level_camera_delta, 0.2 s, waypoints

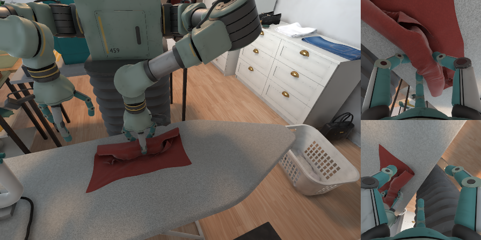R -321 373 412, 0 100 1, -30 0 95, 109, tips 0 -63 147, 54 32 147, -54 31 147. L -123 479 429, 0 100 1, 30 0 -96, 47, tips 0 35 147, 24 -18 145, -24 -18 145. Base. Camera 1394, 1 66 75, 100 -1 0

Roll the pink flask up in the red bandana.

R500500500500500500501t500500500i500500500m500500500 L502497494519500506485t500490498i496506498m504507498 B500500500
